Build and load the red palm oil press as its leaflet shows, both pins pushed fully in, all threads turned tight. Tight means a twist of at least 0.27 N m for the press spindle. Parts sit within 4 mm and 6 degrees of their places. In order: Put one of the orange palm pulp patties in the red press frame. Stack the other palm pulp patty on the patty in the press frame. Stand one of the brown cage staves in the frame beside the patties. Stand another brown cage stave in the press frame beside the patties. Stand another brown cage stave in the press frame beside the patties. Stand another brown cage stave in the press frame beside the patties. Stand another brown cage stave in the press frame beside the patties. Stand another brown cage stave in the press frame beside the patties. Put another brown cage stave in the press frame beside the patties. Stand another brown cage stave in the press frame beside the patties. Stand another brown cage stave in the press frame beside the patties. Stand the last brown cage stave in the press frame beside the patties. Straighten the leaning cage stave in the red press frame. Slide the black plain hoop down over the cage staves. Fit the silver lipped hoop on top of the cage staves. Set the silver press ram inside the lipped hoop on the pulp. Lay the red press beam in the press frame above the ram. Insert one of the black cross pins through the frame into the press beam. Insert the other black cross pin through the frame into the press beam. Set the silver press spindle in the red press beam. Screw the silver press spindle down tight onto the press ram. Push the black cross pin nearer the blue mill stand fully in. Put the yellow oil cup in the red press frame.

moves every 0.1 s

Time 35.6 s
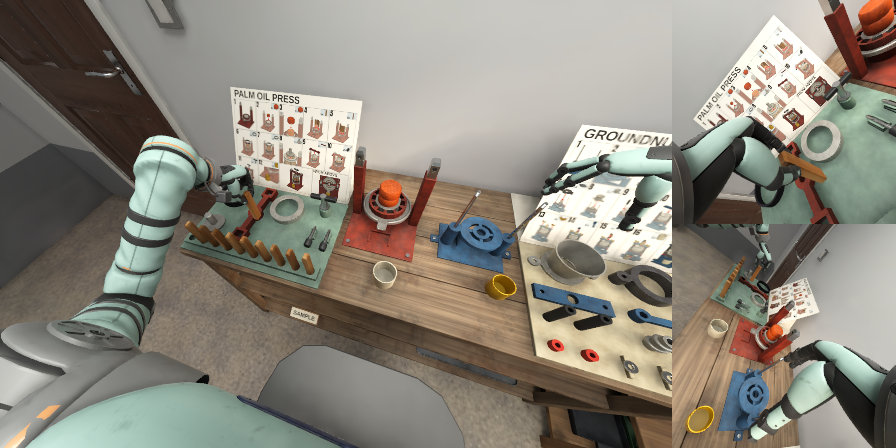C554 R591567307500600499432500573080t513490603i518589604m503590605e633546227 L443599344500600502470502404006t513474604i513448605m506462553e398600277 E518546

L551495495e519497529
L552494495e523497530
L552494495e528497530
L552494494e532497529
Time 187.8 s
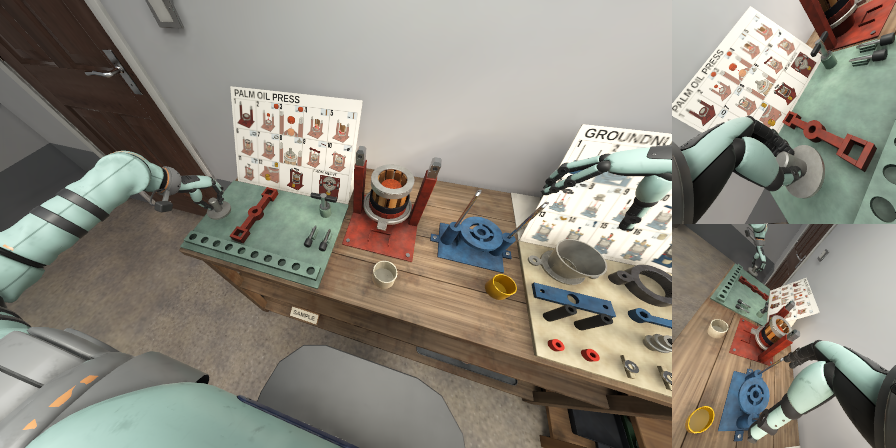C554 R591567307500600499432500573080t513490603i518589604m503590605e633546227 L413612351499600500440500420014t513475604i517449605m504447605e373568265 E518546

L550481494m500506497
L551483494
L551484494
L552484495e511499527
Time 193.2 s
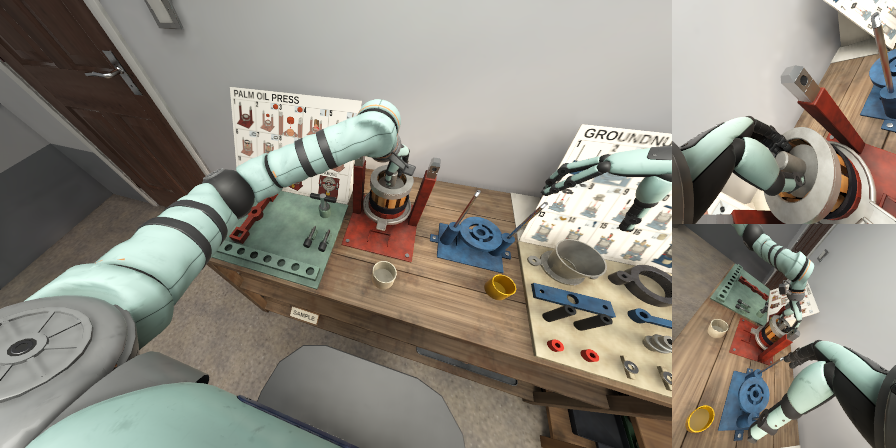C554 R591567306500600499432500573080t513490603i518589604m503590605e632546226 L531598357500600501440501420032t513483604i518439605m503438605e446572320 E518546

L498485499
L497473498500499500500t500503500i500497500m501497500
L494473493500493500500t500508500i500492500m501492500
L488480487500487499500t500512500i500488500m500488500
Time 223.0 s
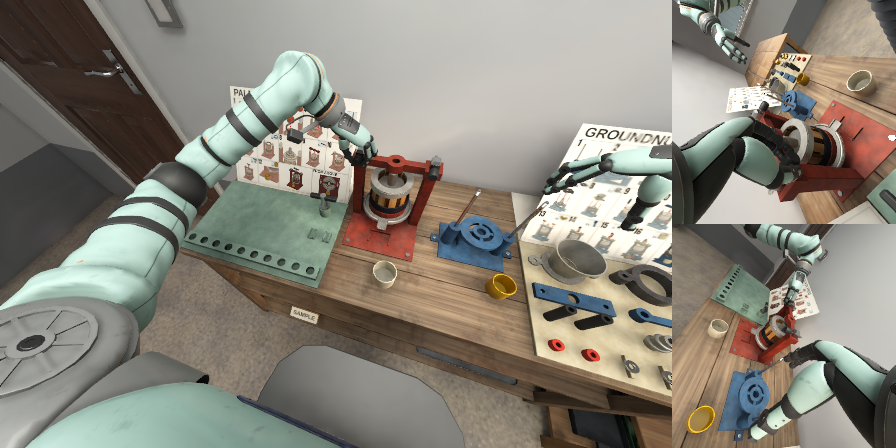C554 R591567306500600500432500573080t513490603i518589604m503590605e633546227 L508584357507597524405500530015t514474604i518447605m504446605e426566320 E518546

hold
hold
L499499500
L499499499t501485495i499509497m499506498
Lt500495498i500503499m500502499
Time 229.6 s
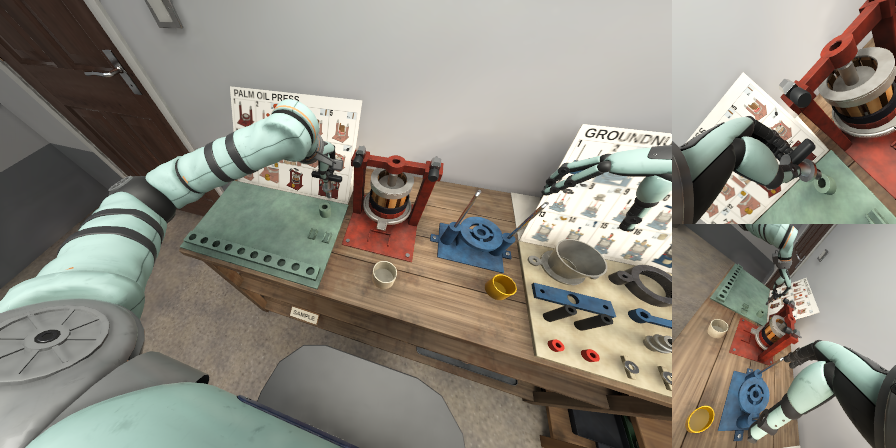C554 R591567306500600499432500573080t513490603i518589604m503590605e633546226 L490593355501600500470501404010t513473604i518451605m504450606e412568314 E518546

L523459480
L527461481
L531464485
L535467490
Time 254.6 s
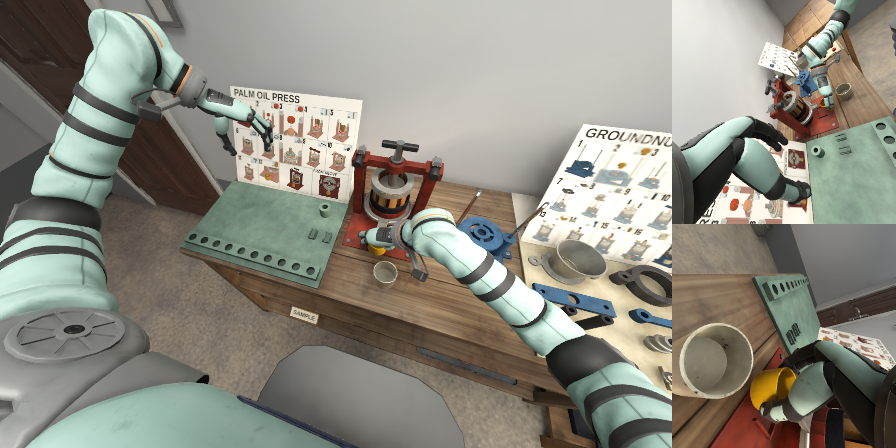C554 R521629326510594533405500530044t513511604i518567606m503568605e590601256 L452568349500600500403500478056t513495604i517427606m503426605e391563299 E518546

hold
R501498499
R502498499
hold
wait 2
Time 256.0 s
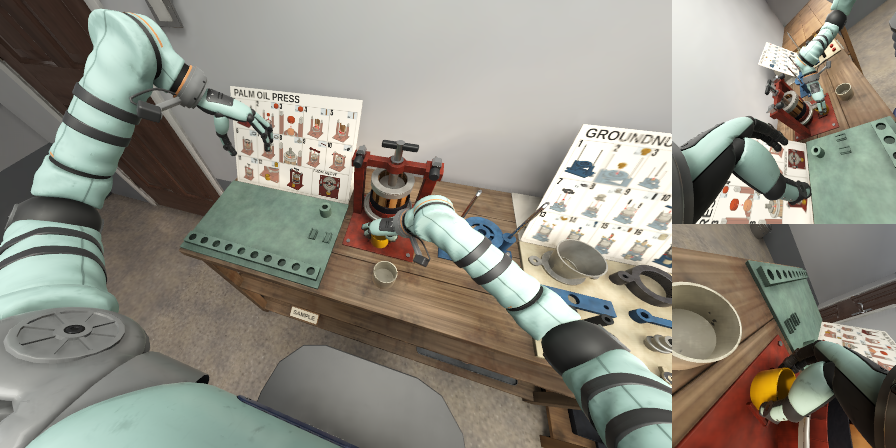C554 R524631333509595528404501529045t513510605i518567606m503568605e588598261 L452568349500600500403500478056t513495604i517427606m503426605e391563298 E518546

Rt500499500i500502500
Rt500498500i500503500m500502500
Rt500497500i500503500m500503500
Rt500494500i500506500m500506500
Ri500506500m500506500
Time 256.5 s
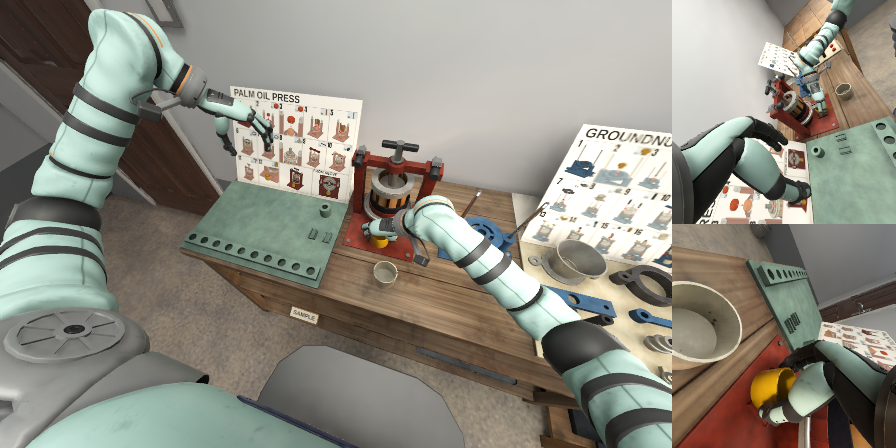C554 R524631333510595528404501530052t513507605i518571606m503572605e588598260 L452568349500600500403500478056t513495604i517427606m503426605e391563299 E518546

hold
hold
hold
hold
R499486495t500495500i500505500m500505500
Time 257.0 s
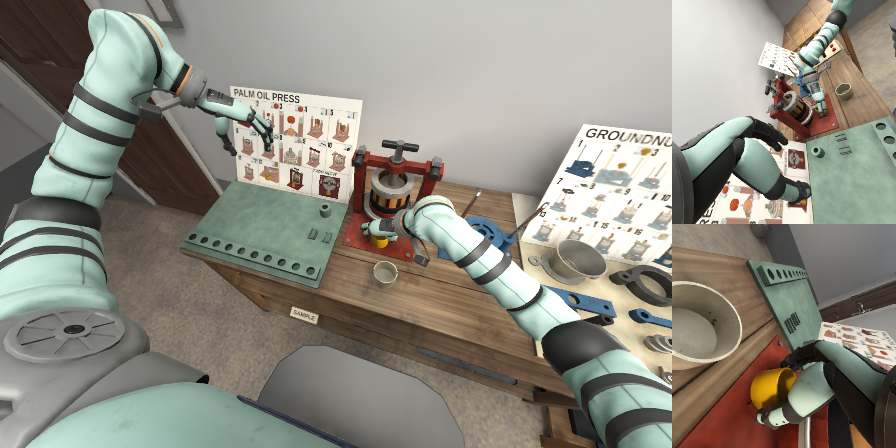C554 R524631333510595528404501530060t513503605i518576606m503576605e588598260 L452568349500600500403500478056t513495604i517427606m503426605e391563299 E518546

R500474491
R506471487499502501500
R514472483498504501500t500498500e516494495
R525474478497506501500e523493488
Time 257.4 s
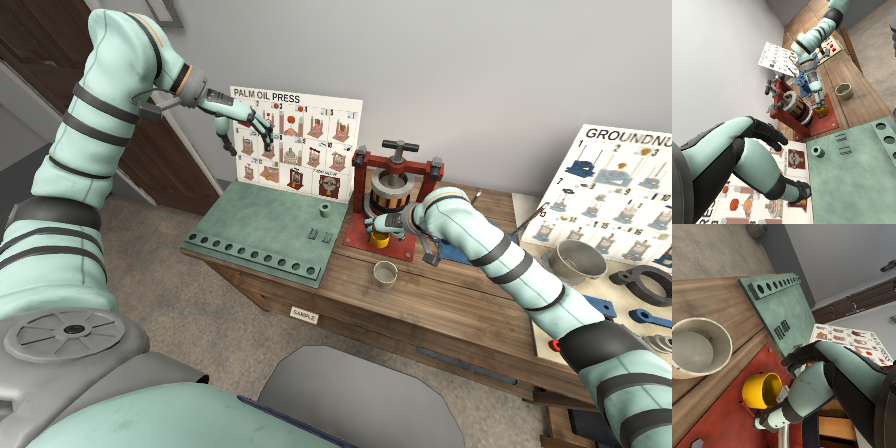C554 R526620328510596527405500532069t513498605i518580606m503580605e594595260 L452568349500600500403500478056t513495604i517427606m503426605e391563299 E518546

R532475475496507502500e530490483
R535475473496508502500e532487481
R536475473496508502500e532485479
R536475473496508502500
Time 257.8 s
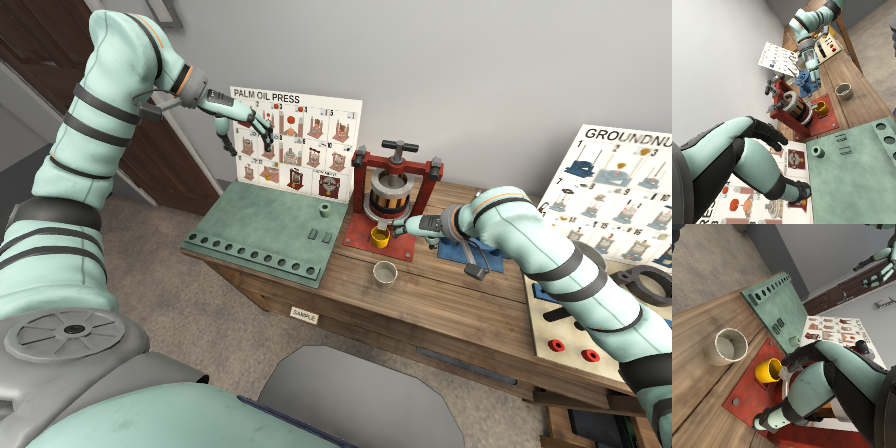C554 R541609317510597521410499543070t513498605i518580606m503581605e608590251 L452568349500600500403500478056t513495604i517427606m503426605e391563299 E518546

R535476474496508502500
R529480478496507502500
R521485484496505501500
R511492491
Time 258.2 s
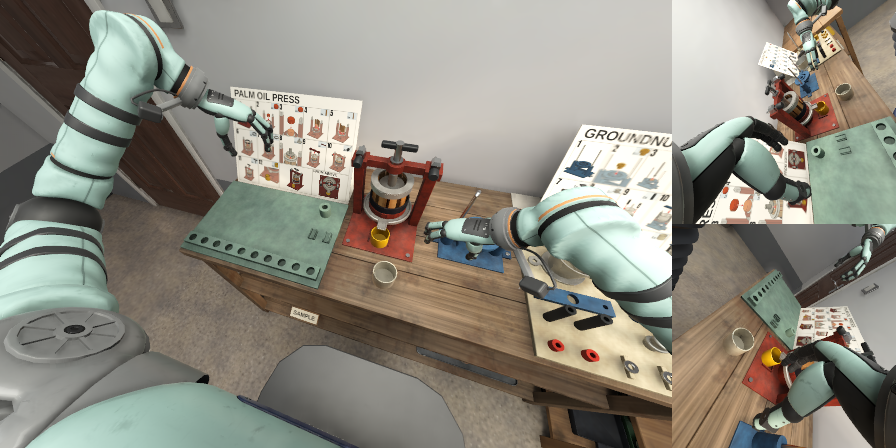C554 R554601308509598516415500552070t513498605i518580606m503581605e619582242 L452568349500600500403500478056t513495604i517427606m503426605e390563299 E518546

R504497497499501500500
hold
hold
hold
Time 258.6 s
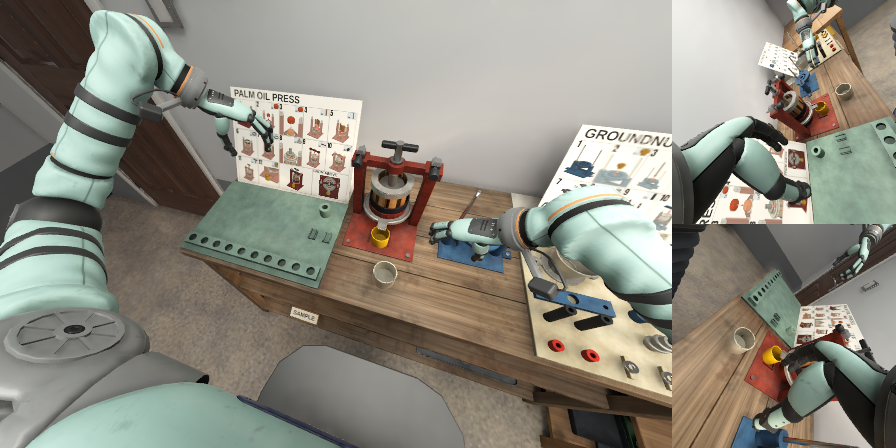C554 R555600307509599514415500553070t513498605i518580606m503581605e620581242 L452568349500600500403500478056t513495604i517427606m503426605e391563299 E518546

hold
hold
hold
hold
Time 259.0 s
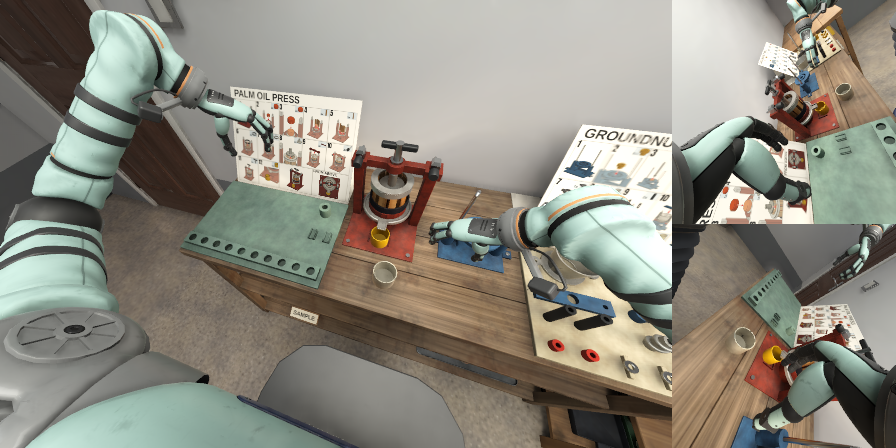C554 R555600307509599514415500553070t513498605i518580606m503581605e620581242 L452568349500600500403500478056t513495604i517427606m503426605e391563299 E518546

hold
hold
hold
hold
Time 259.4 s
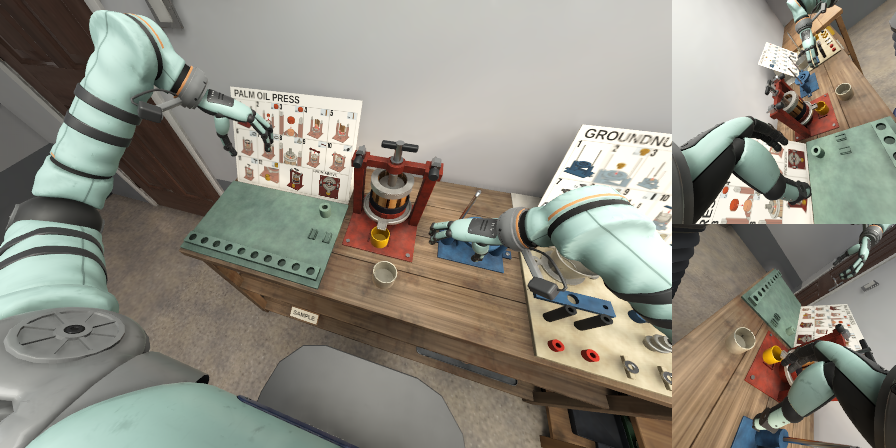C554 R555600307509599514415500553070t513498605i518580606m503581605e620581242 L452568349500600500403500478056t513495604i517427606m503426605e391563299 E518546

done
